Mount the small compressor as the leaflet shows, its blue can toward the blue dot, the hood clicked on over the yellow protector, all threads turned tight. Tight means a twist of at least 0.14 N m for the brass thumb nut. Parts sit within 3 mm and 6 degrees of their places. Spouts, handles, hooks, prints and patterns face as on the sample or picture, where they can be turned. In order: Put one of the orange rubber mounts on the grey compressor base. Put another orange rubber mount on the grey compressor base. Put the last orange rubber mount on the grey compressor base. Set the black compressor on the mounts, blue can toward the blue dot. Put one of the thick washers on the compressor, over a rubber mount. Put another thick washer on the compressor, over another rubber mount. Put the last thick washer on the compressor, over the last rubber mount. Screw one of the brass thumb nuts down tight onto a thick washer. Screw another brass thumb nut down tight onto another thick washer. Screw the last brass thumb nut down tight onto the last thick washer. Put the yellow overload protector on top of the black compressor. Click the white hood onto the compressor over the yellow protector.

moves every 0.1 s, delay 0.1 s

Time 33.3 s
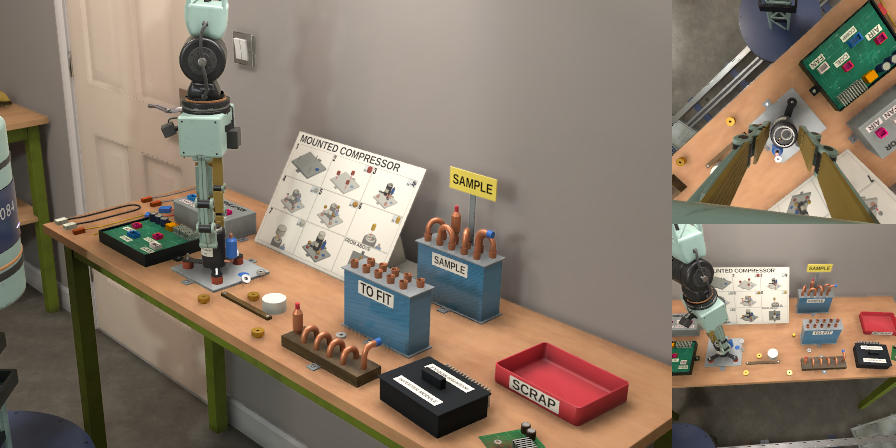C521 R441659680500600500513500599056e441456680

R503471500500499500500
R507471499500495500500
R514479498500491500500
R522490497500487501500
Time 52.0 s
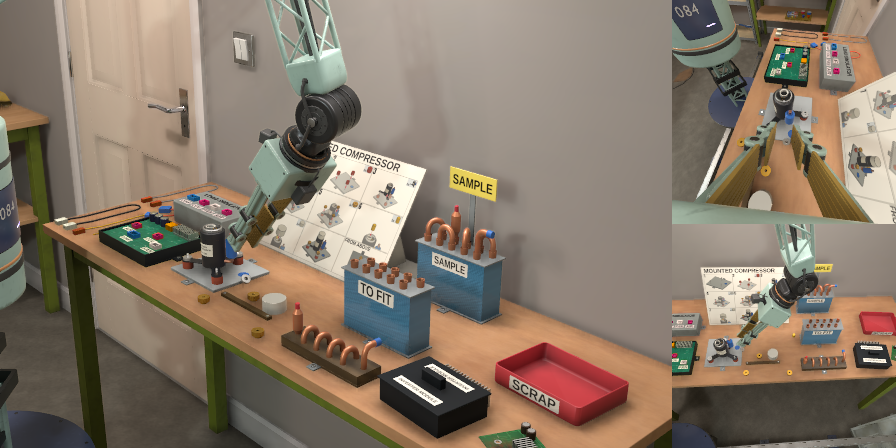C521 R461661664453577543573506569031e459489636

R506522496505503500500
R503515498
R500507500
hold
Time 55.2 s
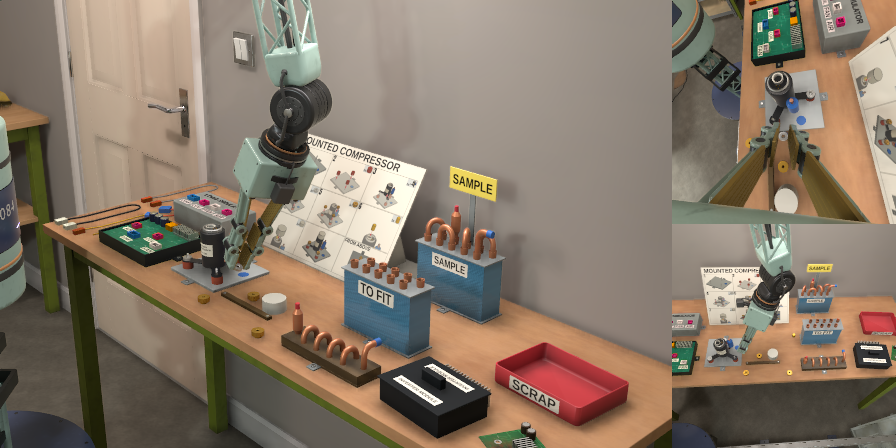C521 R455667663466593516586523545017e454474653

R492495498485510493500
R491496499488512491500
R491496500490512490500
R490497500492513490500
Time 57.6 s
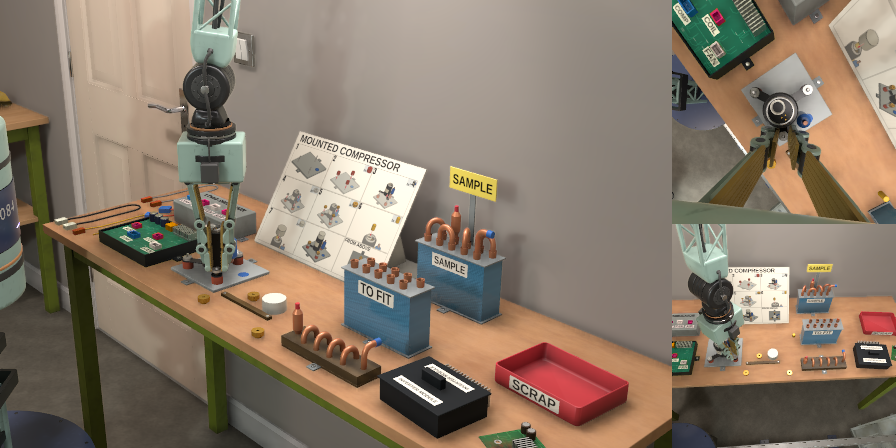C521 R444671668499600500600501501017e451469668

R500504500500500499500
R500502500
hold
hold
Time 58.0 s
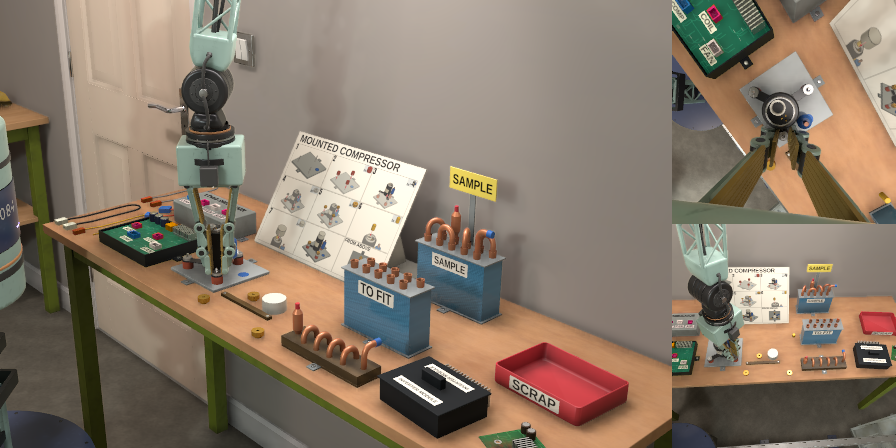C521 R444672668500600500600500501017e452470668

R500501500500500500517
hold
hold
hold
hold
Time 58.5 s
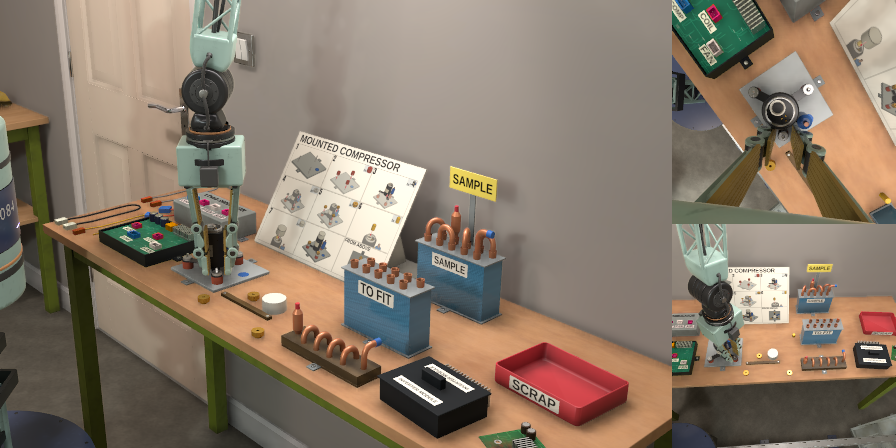C521 R444672668500600500600500501034e452470668

hold
R500495500
R500487500
R502481495
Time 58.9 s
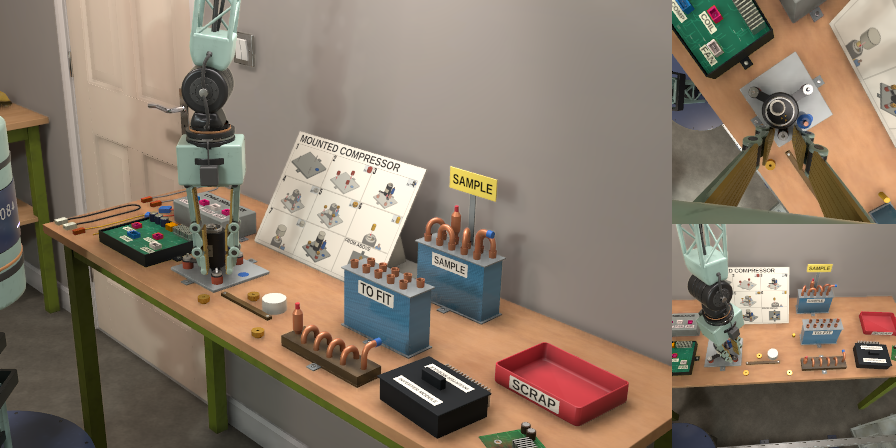C521 R444670668500600500600500501034e450468668

R506480487500499500500
R511484474500497501500
R516489461500496501500
R520495452500496500500
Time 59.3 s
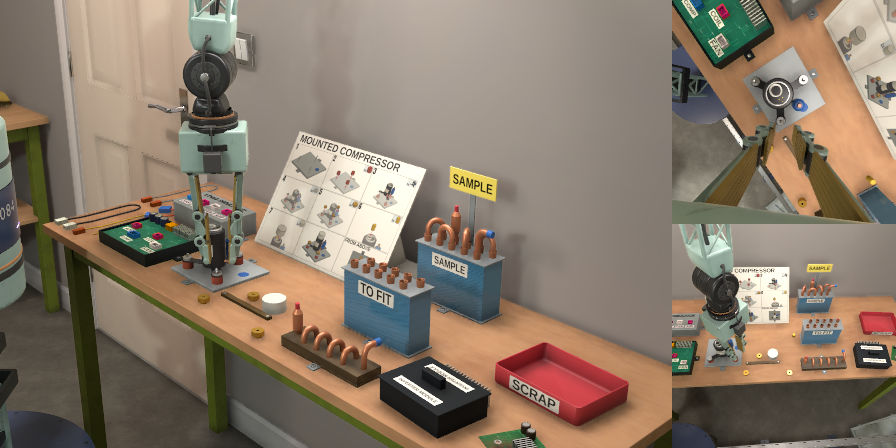C521 R448663658500600500600500505034e444460658

R522499449500495500500
R522502449500495500500
R522505449500495500500
R522507448500495499500
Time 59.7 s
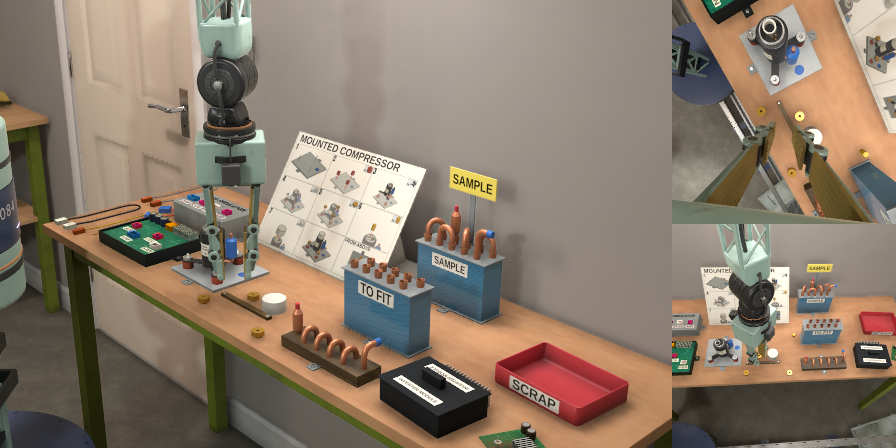C521 R457663636499600501599501512034e442462640

R522508448499495499500
R519509453499496499500
R516510462498497499500
R511510472498497499500
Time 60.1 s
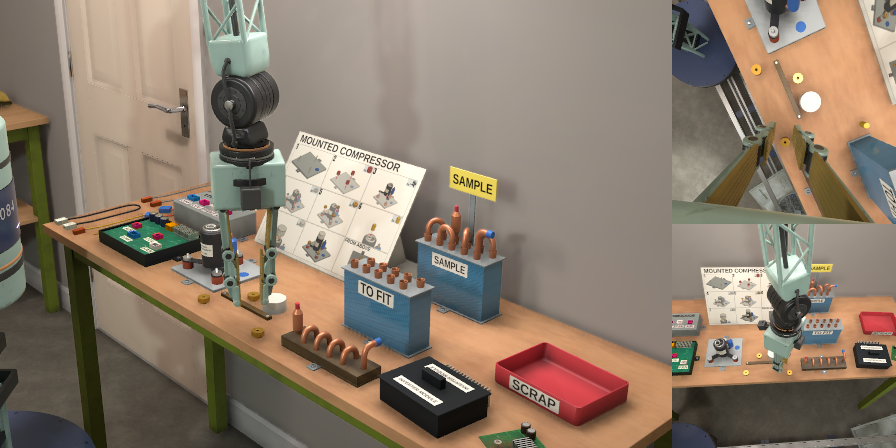C521 R465667617499600502598501518034e442467625

R507508483
R503506491
R501504497
R500501500
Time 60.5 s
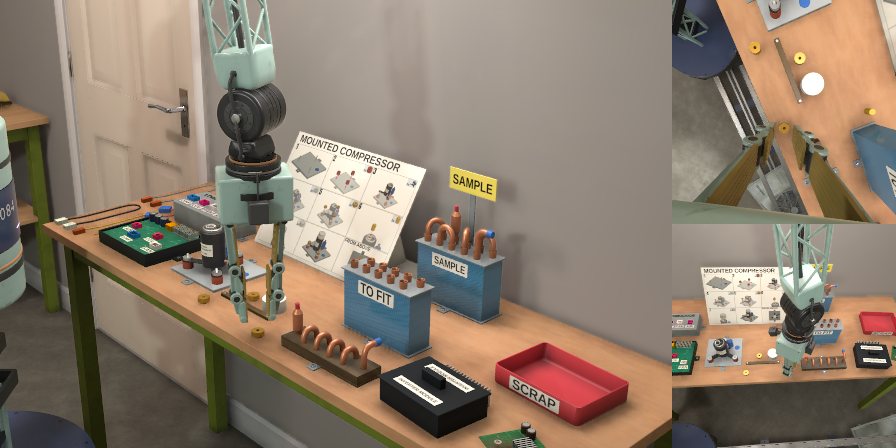C521 R467669612499600501598501520035e443470622

hold
hold
R500506500
R500511500
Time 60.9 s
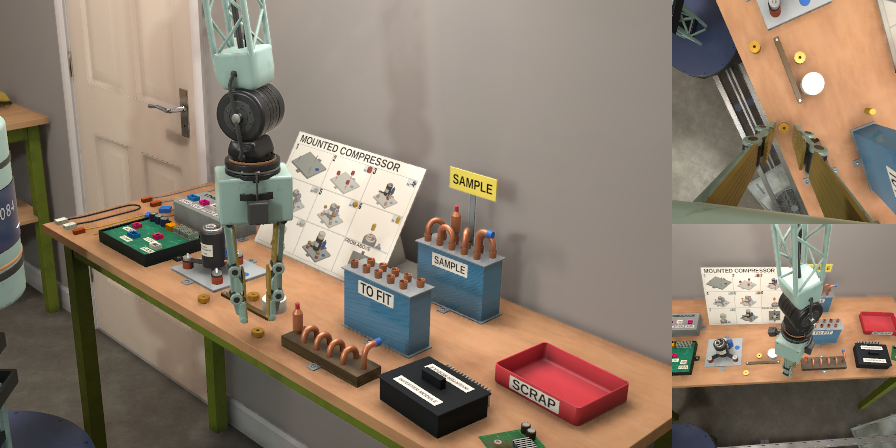C521 R467670612500600500598500520034e443471622

R501515500
R501514500
R500512500
R500509500
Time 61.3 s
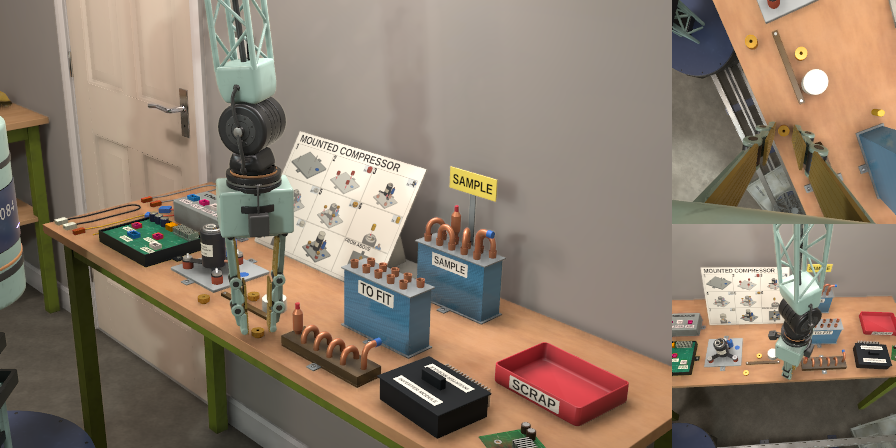C521 R467676612499600500598501520034e446476621

hold
hold
hold
hold
R500500500500500500485
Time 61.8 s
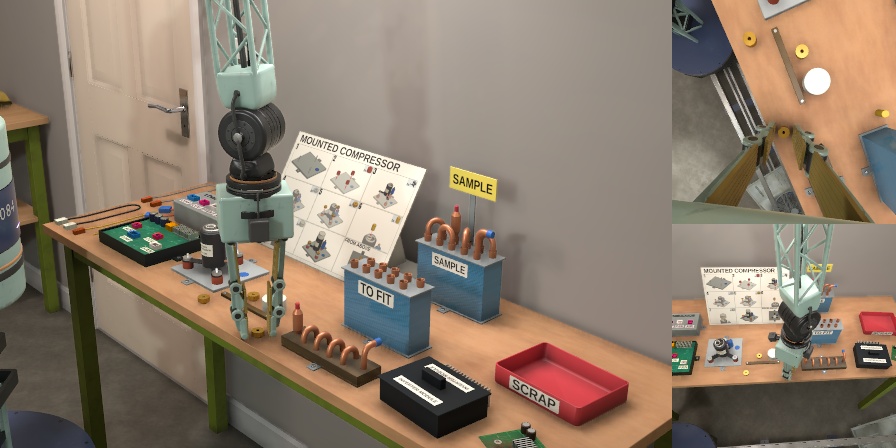C521 R468677612500600500598500520034e447477621

hold
hold
hold
R500499500500500500497
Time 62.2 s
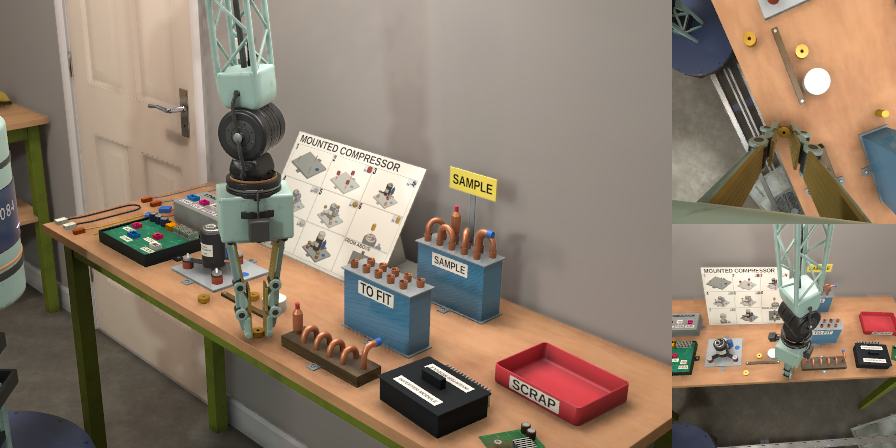C521 R467677612500600500598500520021e447477621

R499495501
R497489505
R493485515500499500500
R488485527500498500500
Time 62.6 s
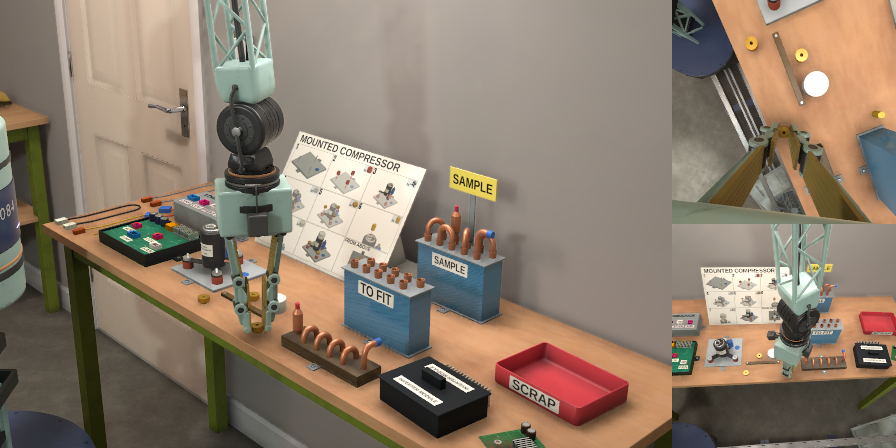C521 R466673615500600500598500520021e445473623

R483486538500498500500
R480487545500498500500
R479489548500498501500
R479490549501498501500
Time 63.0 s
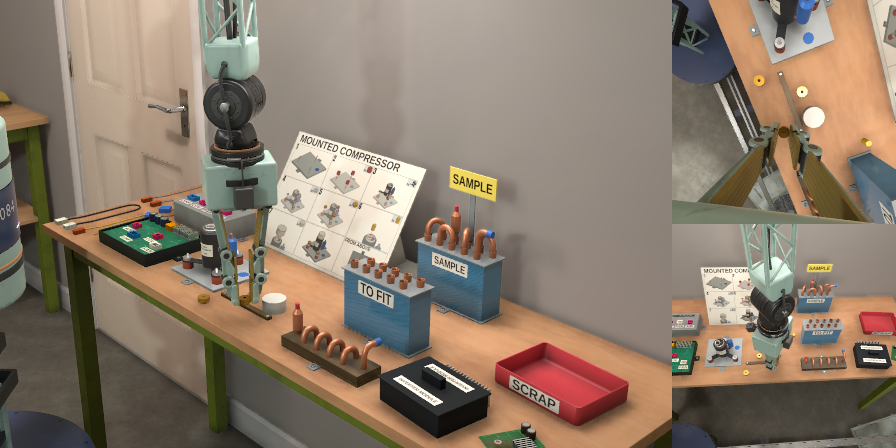C521 R459668633501600500597499523021e445466637

R478491549500498501500
R477493548500498501500
R479495546500498502500
R481496544501498502500
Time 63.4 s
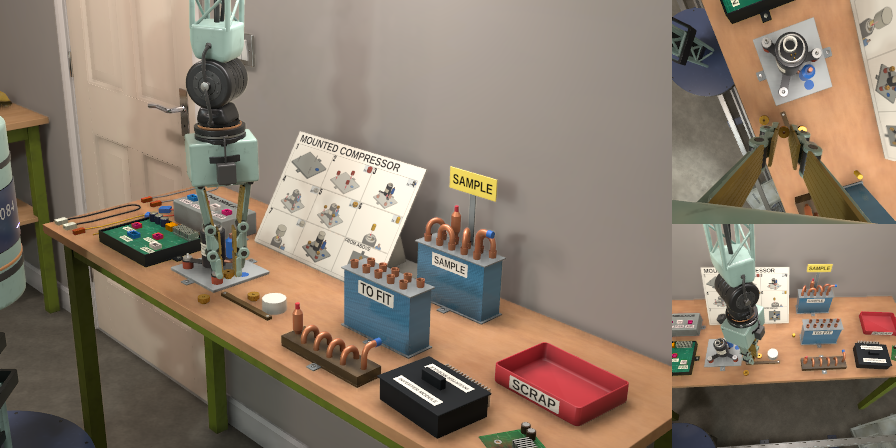C521 R449664653501600499597499526021e445462654

R485499537501498501500
R489501528502498501500
R493505517502499501500
R497506508
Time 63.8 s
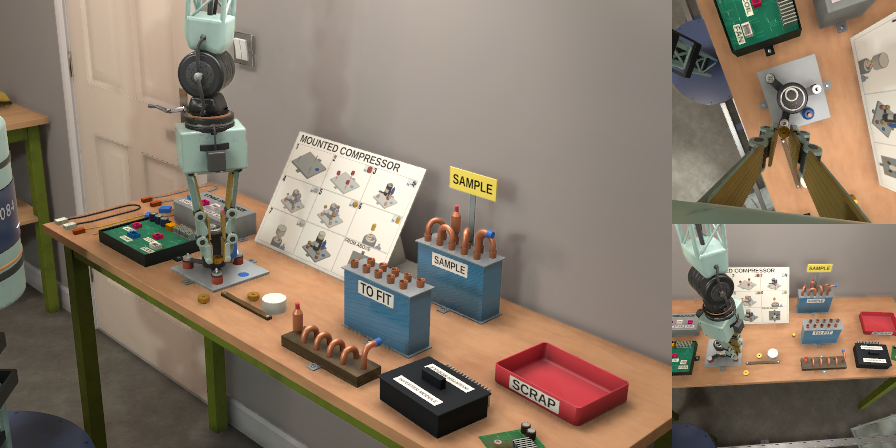C521 R444665665500600499596500528021e446462666

R499505503
hold
hold
hold
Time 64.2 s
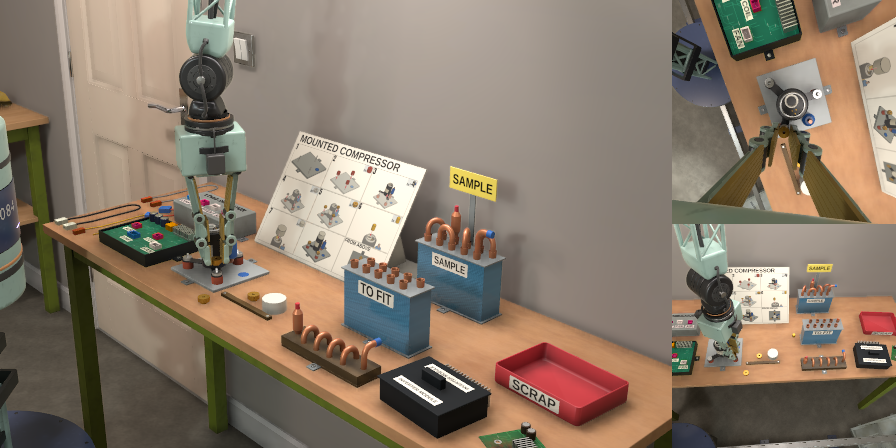C521 R444666666500600500596500528021e447463666

R500503499
R500505499
R501506500
R500505500
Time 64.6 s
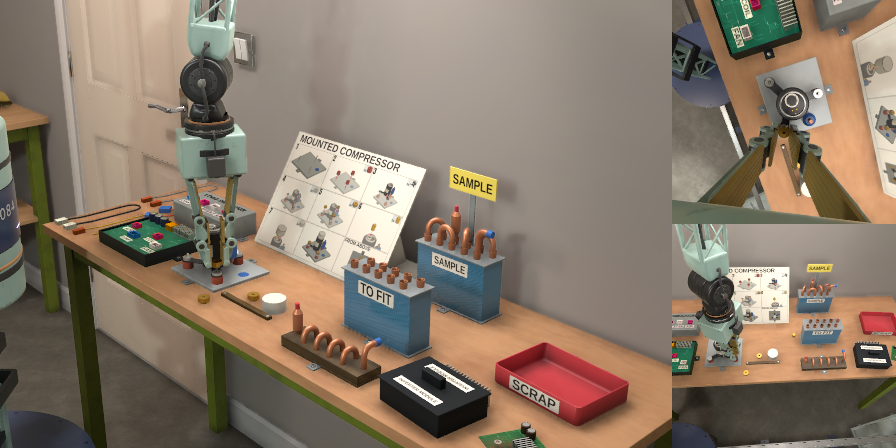C521 R444667665500600500596500528021e449465665

R500505500
R500505500500502500500
R500503500500514500500
R500501500500525500500
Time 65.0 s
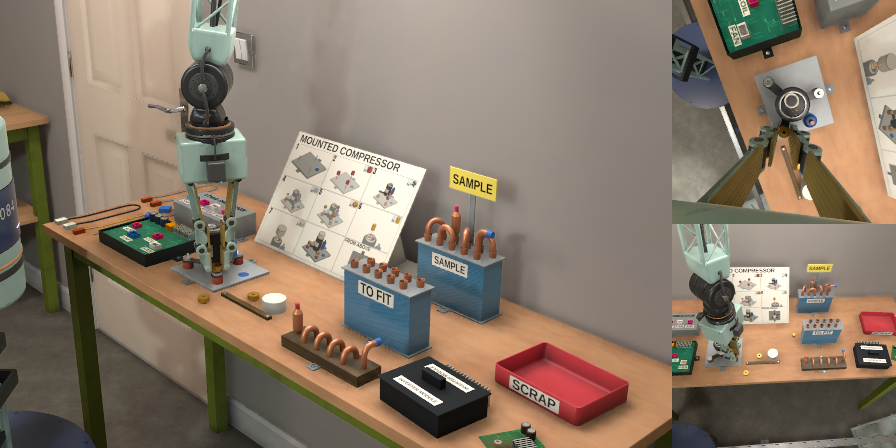C521 R444669666500600500598500521021e450467665

R500501500500520500500
R500501500500509500500
hold
hold
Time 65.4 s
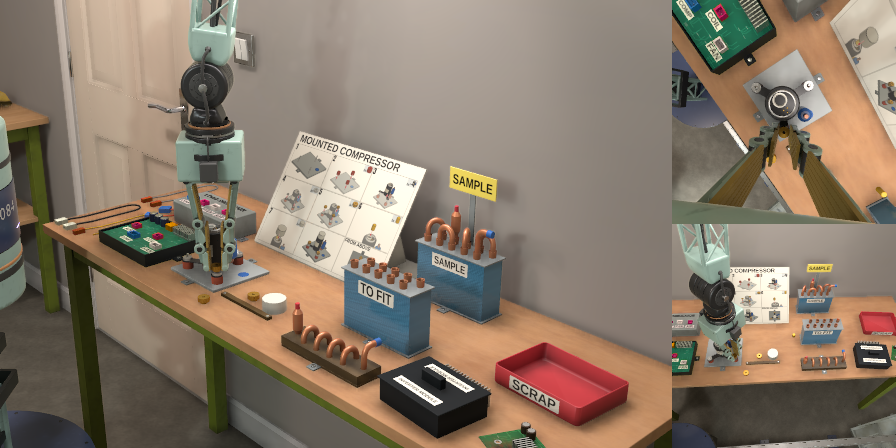C521 R444669666500600500600500502020e450467665

R500501500500499500505
hold
hold
hold
hold
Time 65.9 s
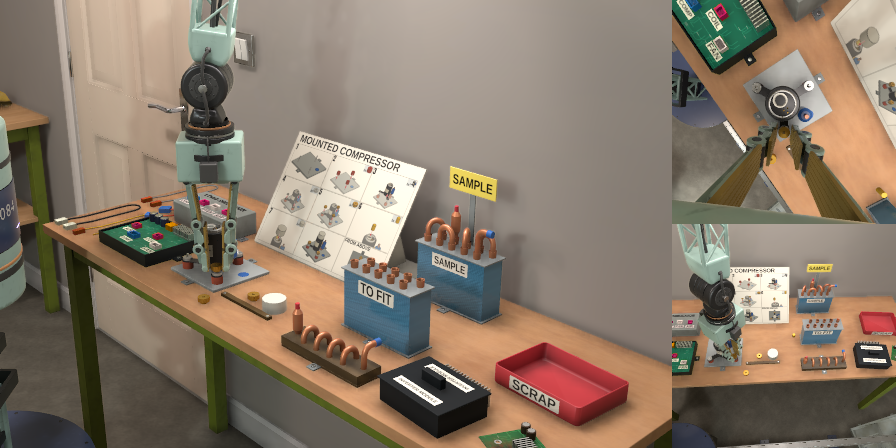C521 R444669666500600500600500503026e450467665

R498500500
R495500499
R496500493
R498500487
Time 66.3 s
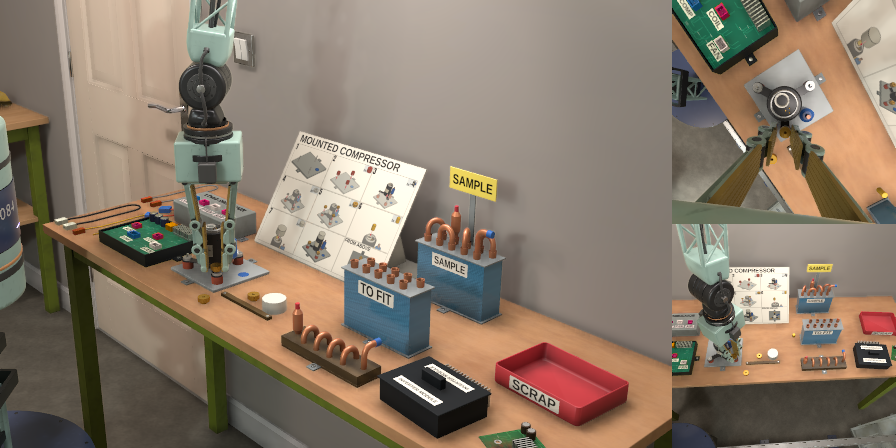C521 R443669665501600500600499503026e450467664

R502500489
R507500498
R507500512
R503500521
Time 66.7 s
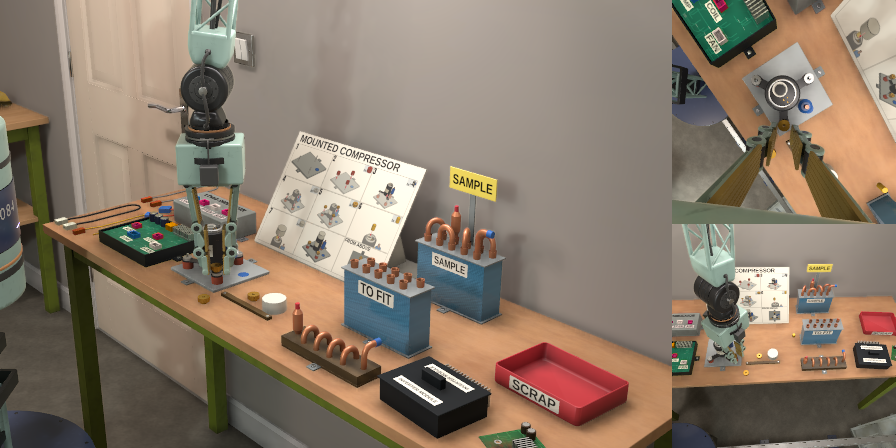C521 R445670664499600501600501503026e450467663

R497499518
R493499506
R493499489
R498500478
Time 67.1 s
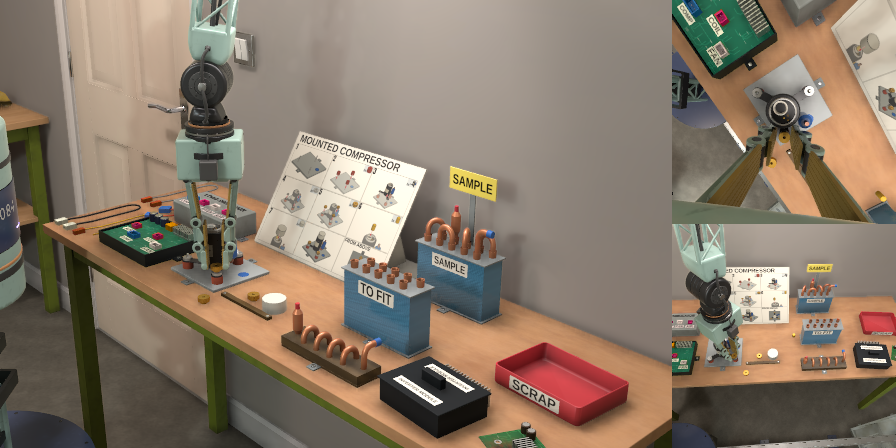C521 R443669667500600500600500503026e450467667

R503500482
R507500495
R507500512
R502500521
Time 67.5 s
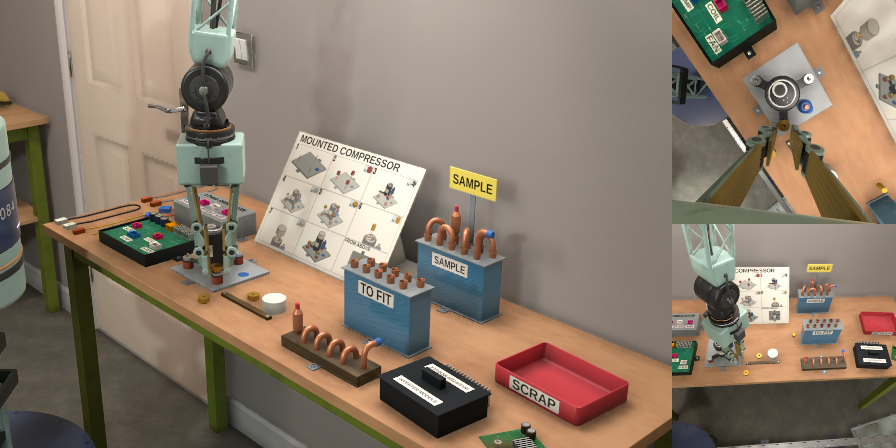C521 R445669664499600501600501503026e450467663

R497500518
R493500505
R493500488
R498500478
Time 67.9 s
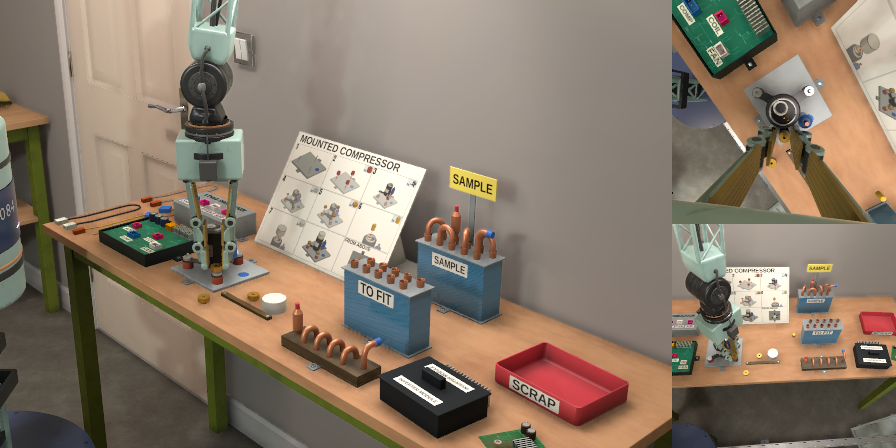C521 R443669665501600500600499503026e450467666

R503500482
R507500495
R507500512
R502500521
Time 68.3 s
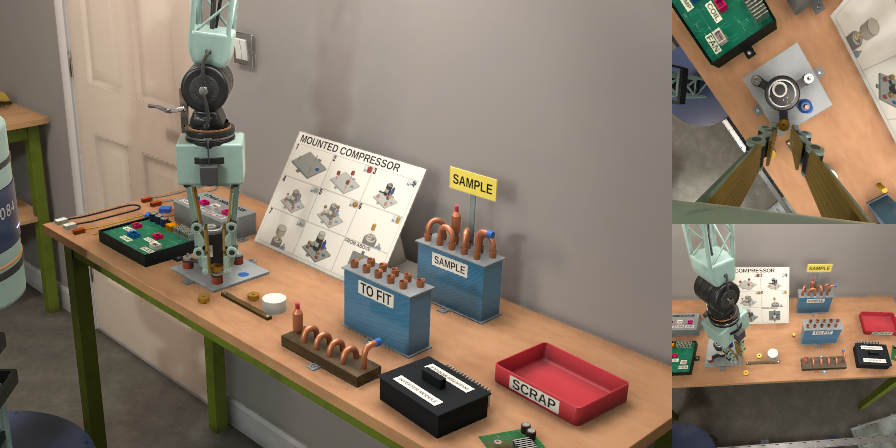C521 R445669664499600501600501503026e450467663

R497500518
R493500505
R493500489
R498500478
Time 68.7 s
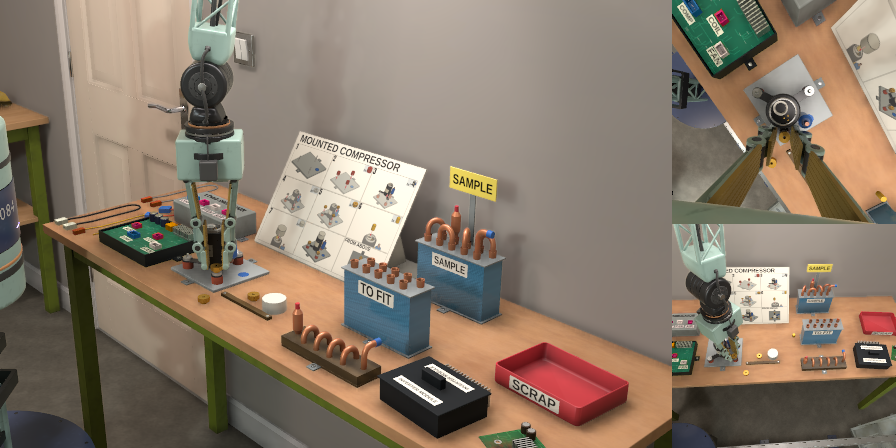C521 R443669667500600500600500503026e450467666

R503500482
R507500495
R507500512
R502500521
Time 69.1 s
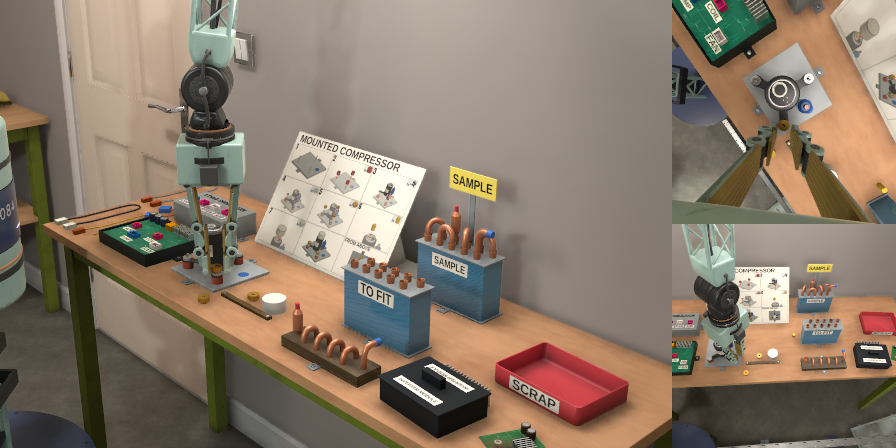C521 R445669664499600501600501503026e450467663

R497500518
R493499505
R493499488
R498500478
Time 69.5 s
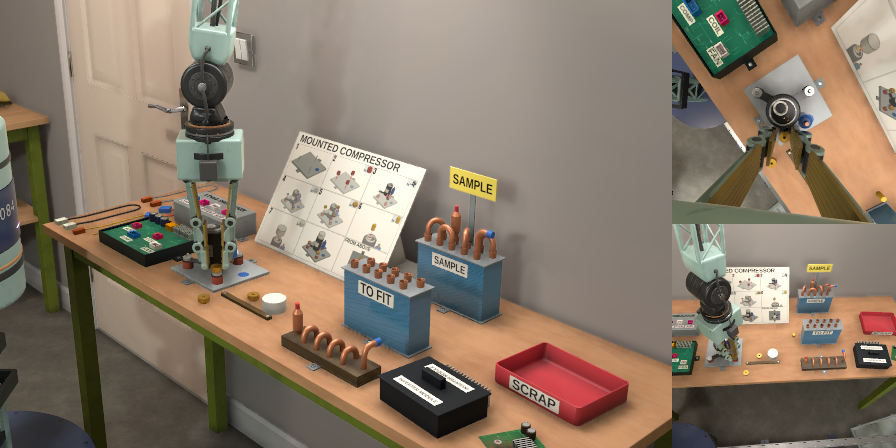C521 R443669667500600500600500503026e450467666

R503500482
R507500495
R507500511
R503500521
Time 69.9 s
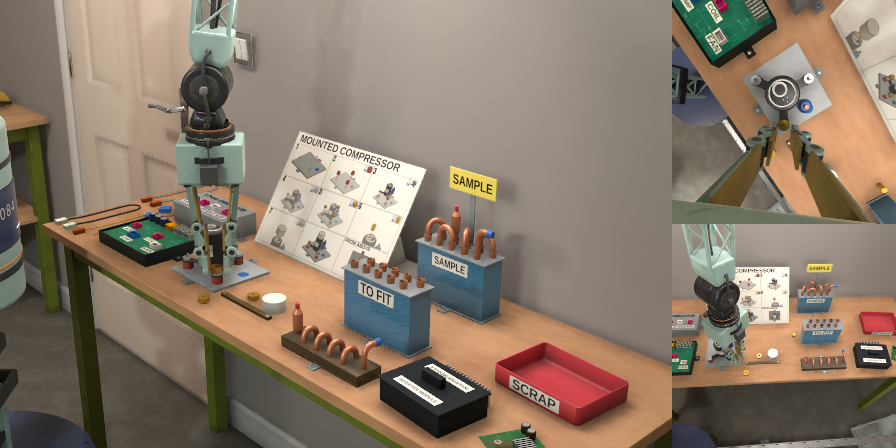C521 R445669663499600501600501503026e450467663

R503501519
R503501509
hold
hold
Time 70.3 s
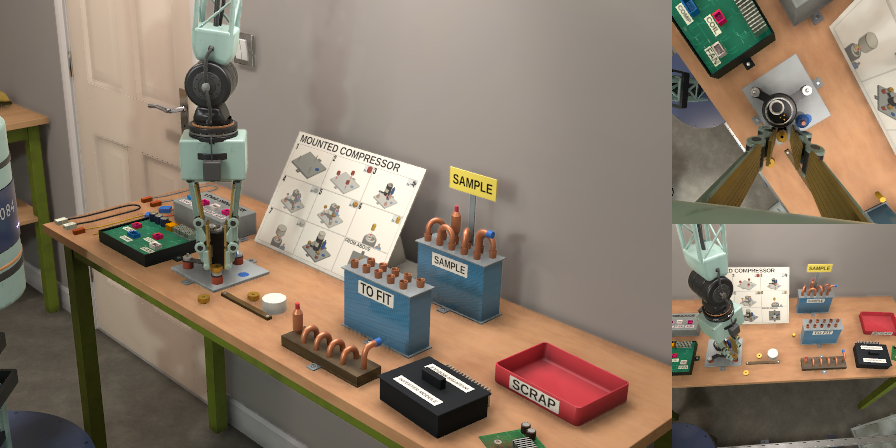C521 R444669668499600500600501503026e450467668

R498500500
R493500498
R493500488
R498500479
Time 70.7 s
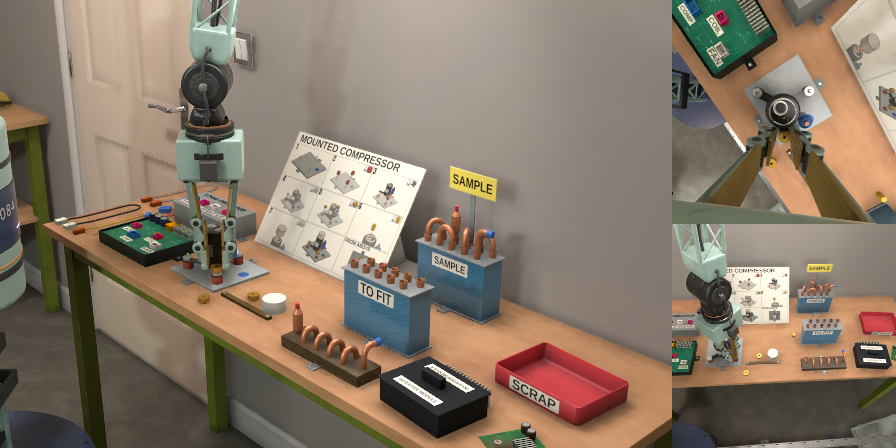C521 R443669667500600500600500504026e450467666

R503500482
R507500493
R507500505
R503500512499499500500
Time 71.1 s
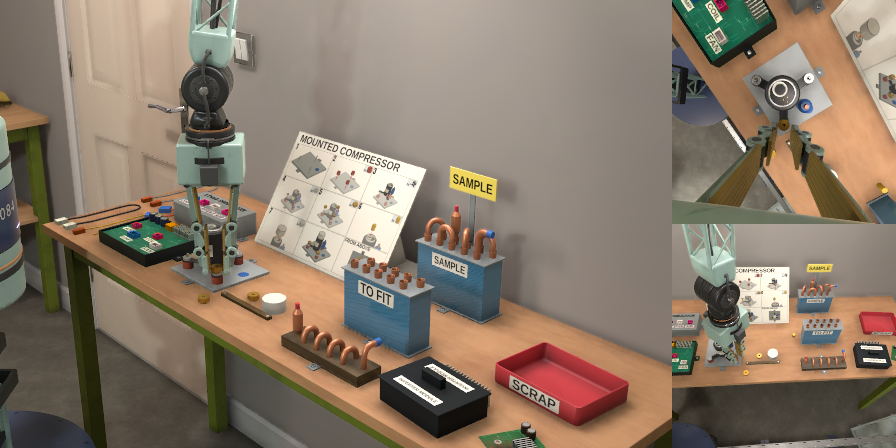C521 R445669663499600501600501503026e450467662

R500500511499492499500
R498500506500485499500
R498500501500483499500
R499500500500485500500
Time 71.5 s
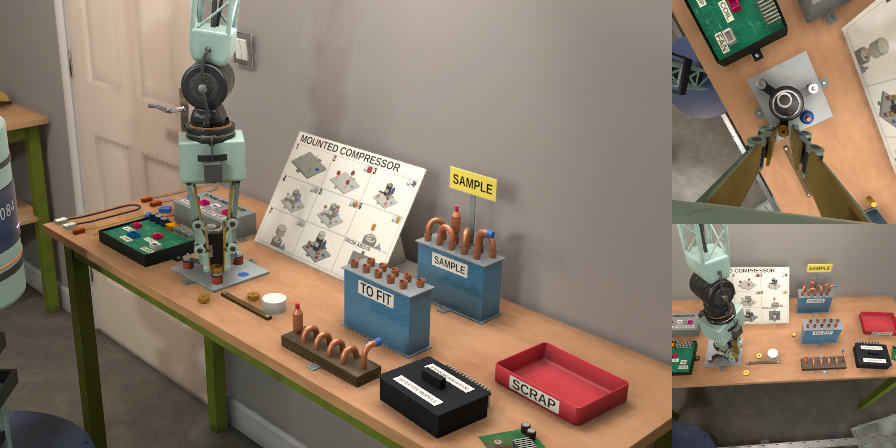C521 R444669665500600500598500521026e450467666

R500500500500491500500
hold
hold
R500500500500500500490
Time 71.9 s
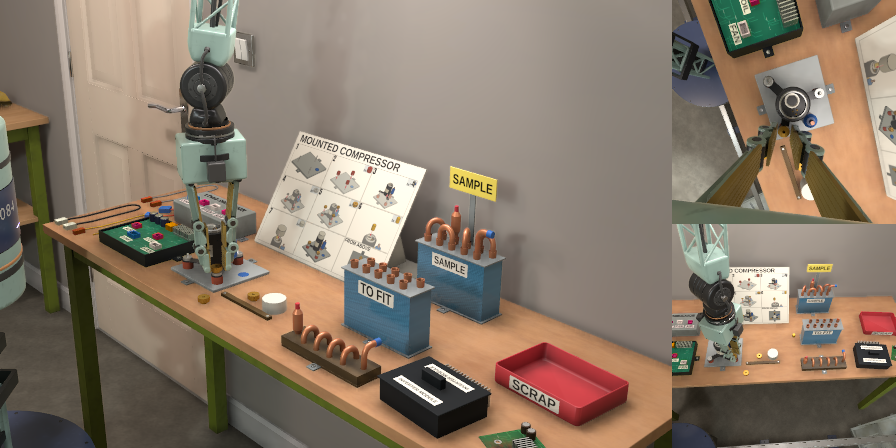C521 R444669665500600500596500528026e450467666

hold
hold
hold
hold
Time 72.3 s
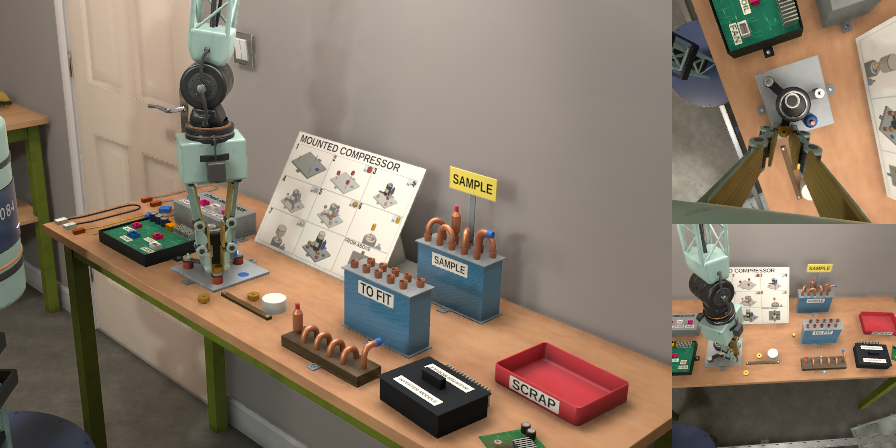C521 R444669665500600500596500529020e450467666

R500500500500500500493
R500500500500502500504
R500500500500515500500
R500500500500528500500
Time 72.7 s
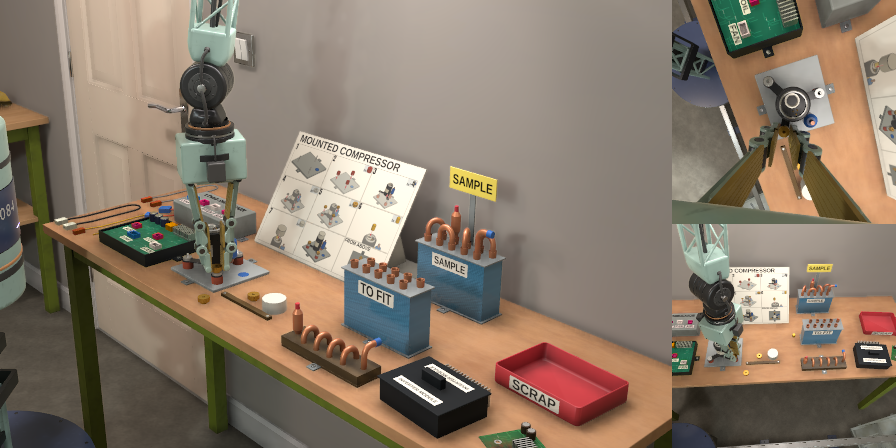C521 R444669665500600500598500521020e450467666

R500500500500534500500
R500500500500533500500
R500500500500527500500
R500500500500519500500
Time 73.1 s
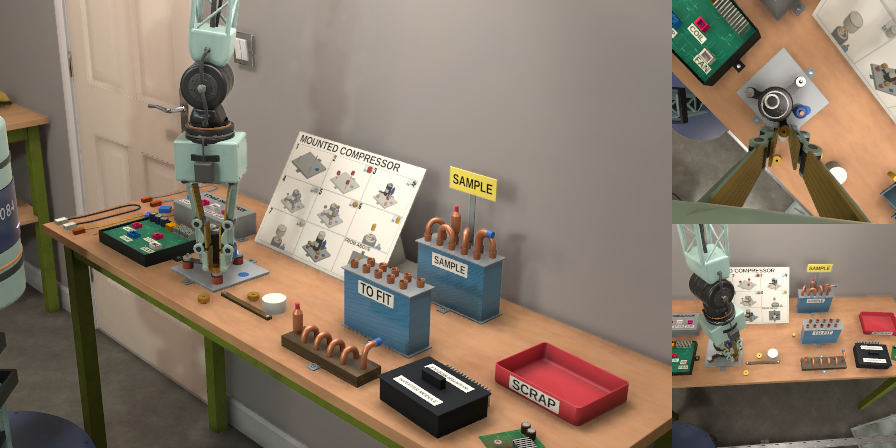C521 R444669665500600500598500478021e450467666

R500500500500511500500
hold
hold
R500500500500501500514
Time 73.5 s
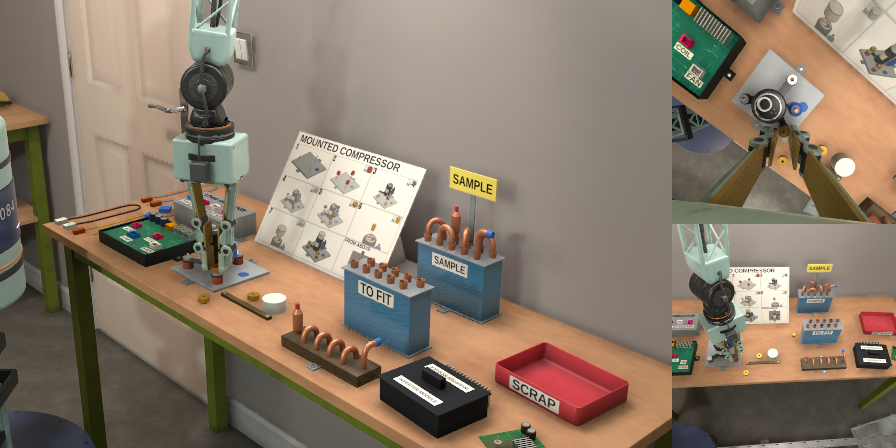C521 R444669665500600500595500470020e450467666

hold
hold
hold
R500499500
R500493500
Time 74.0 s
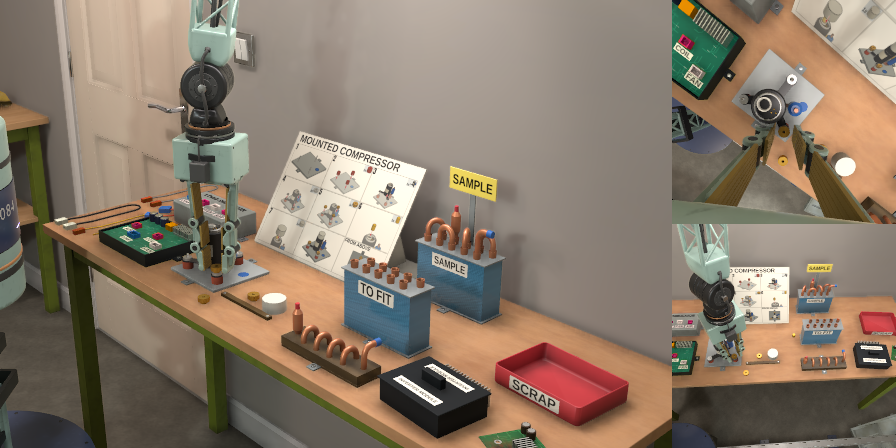C521 R444669665500600500595500469035e450467665

R500487499500499500500
R499485497500495500500
R499489494500491500500
R498492492500486500500
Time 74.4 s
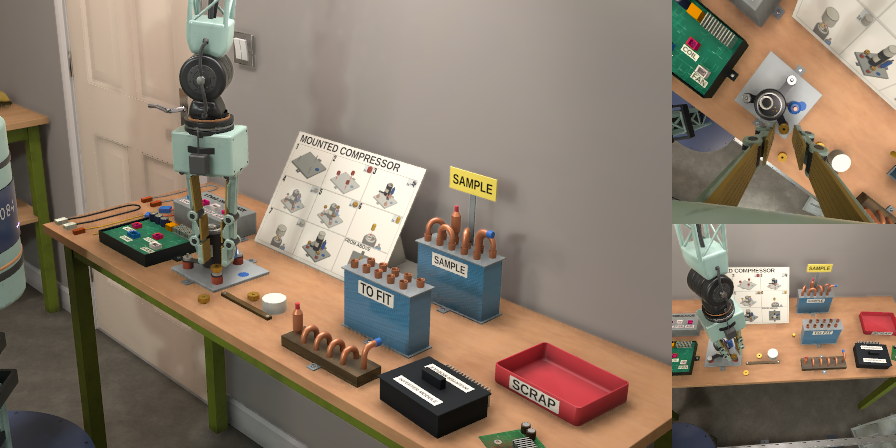C521 R444664664500600500597500475035e446461664

R497494490500483500500
R497497489500482500500
R498498489500482501500
R498500489500482501500
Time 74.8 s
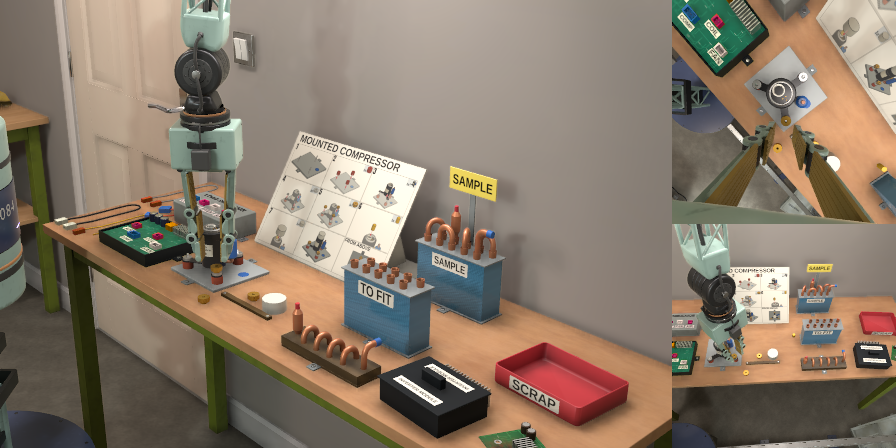C521 R443662660500600500600500498035e444460660

R498500489500481500500
R498501490500481500500
R498502490500482500500
R498503489499482500500
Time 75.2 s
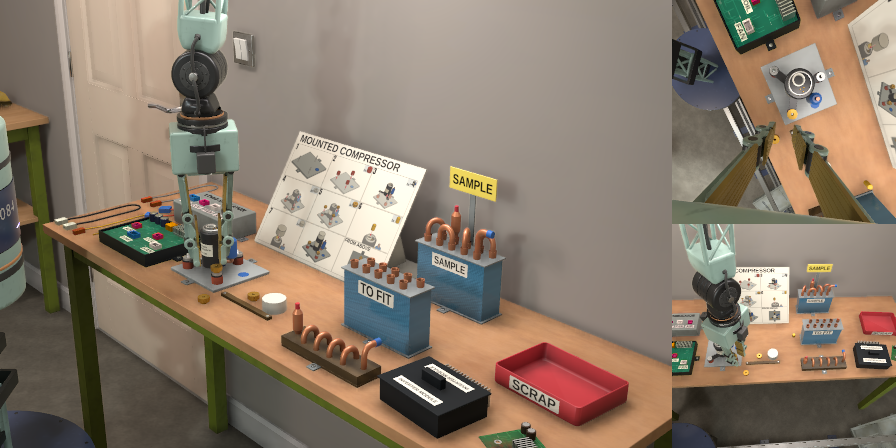C521 R442662656500600500597500525035e444460655

R497503489499482500500
R498504489500482500500
R498505489500482500500
R498506490500482500500
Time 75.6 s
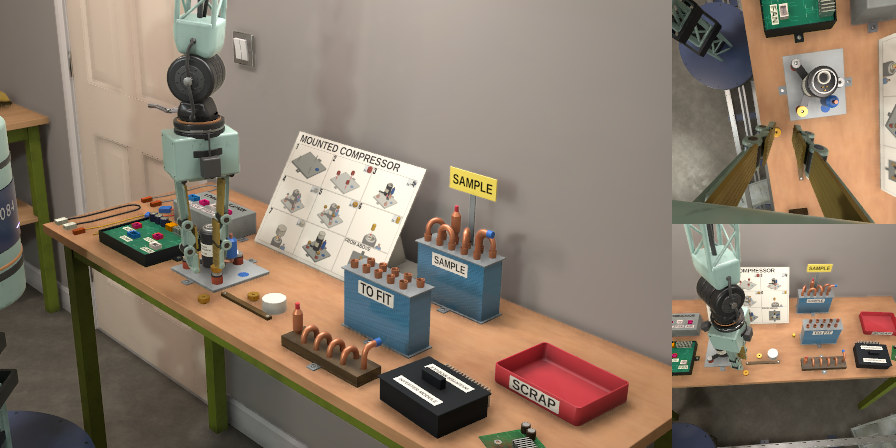C521 R441664651500600500586500550035e444462650

R497507491499483500500
R498508491499486500500
R499508493500489500500
R499507496500493500500
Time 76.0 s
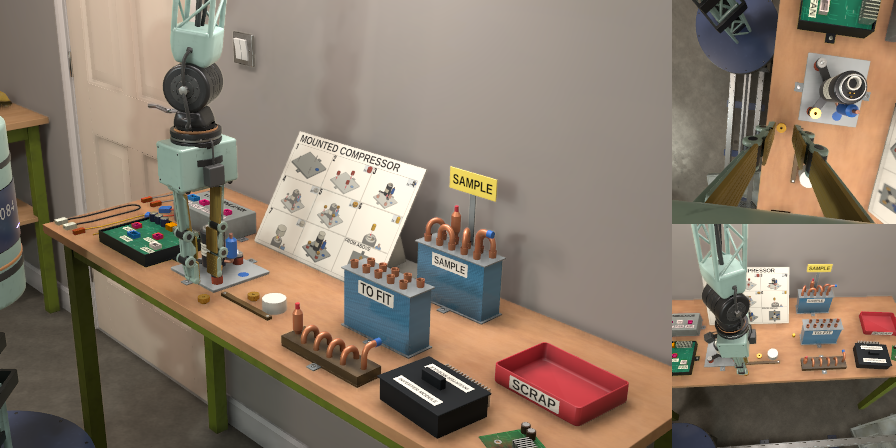C521 R440667647500600500571500570035e446465646

R499507498500496500500
R500504499
R500501499
hold
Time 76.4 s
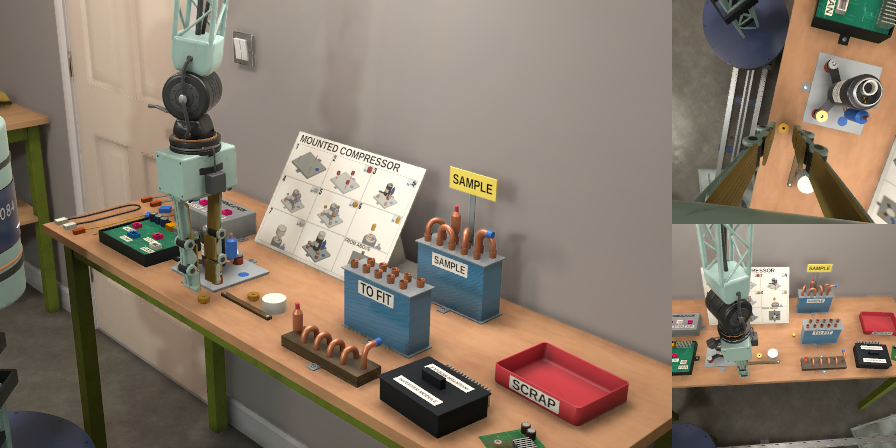C521 R440669646500600500569500573035e447467644

hold
R500505500
R500511500
R501515500
